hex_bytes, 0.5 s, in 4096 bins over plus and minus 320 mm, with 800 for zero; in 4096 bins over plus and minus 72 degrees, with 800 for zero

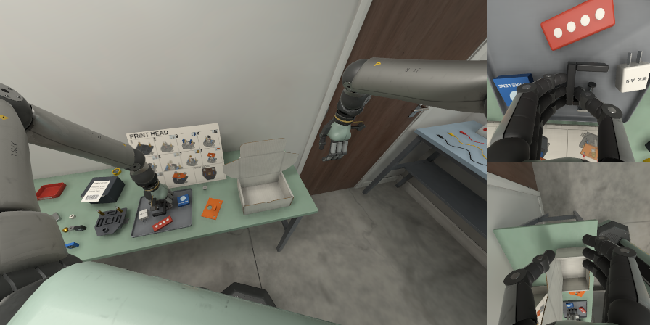R 334 457 478, 0 100 0, 19 0 -98, 44, tips 0 -32 145, 23 30 147, 0 30 147, -23 30 147. L -373 699 376, -1 100 1, -98 -1 -20, 10, tips 0 16 145, 23 -12 147, 0 -11 147, -23 -10 147. Base. Camera 721, 0 74 68, 100 0 0

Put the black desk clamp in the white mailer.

7FF7FD801800800800A658008008008008008008008008008008008008027FF78F8067FE801FFF8007A67D380081D7EE8008207EF80081C7EF800800800
